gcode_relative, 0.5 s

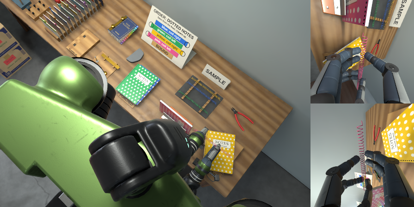R 368 -118 171, 97 1 -24, -24 -3 -97, 11, tips 0 -14 145, 12 14 146, -12 14 146. L 370 -32 172, 56 -5 -83, 83 3 56, 8, tips 0 13 145, 12 -11 146, -12 -12 146. Base. Camera 31 -53 1336, 26 23 -94, 65 -76 -1

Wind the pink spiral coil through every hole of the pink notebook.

T1 G91 G1 X0.0 Y0.0 Z0.0 A0.0 B0.0 C0.0 S0.0
T1 M100 (thumb) 0.0 12.4 -5.9
T1 M100 (index) 0.0 -11.7 -3.4
T1 M100 (middle) 0.0 -10.3 -3.4
T2 G91 G1 X0.0 Y0.0 Z0.0 A0.0 B0.0 C0.0 S0.0
T2 M100 (thumb) 0.0 7.3 3.5
T2 M100 (index) 0.0 -6.2 2.7
T2 M100 (middle) 0.0 -6.5 2.8
